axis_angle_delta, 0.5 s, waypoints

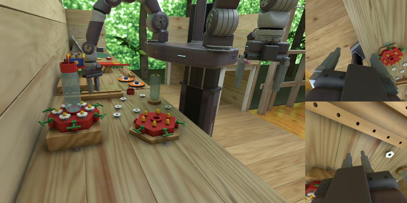R 392 -324 87, -1 7 -100, -99 -14 0, 30. L 236 423 267, 1 0 -100, 57 -82 0, 94. Base. Camera 819 589 405, -64 -67 -37, -73 68 4

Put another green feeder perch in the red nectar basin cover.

right position: -4.5 -16.1 -1.4; rotation: 0.01 0.00 -1.00 29.7
left position: 0.0 -0.1 0.0; rotation: 0.92 0.37 -0.10 0.1
base: 0.0 0.0 0.0
